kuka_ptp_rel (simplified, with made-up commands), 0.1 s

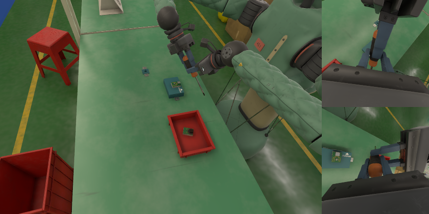R joints 103 43 -91 119 -48 62 40, 579 15 208, -32 58 -75, -36 65 66, 29. L joints 107 53 -94 138 81 -49 33, 573 28 198, 34 -62 -71, -87 -48 0, 32. Torso joints 452. Camera 918 559 718, -22 -57 -79, -94 33 2

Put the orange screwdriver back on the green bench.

R: PTP_REL {A1 -0.03, A2 -0.12, A3 -0.01, A4 -0.15, A5 0.08, A6 0.14, A7 -0.06}
R: GRIP(58.0)
L: GRIP(0.0)
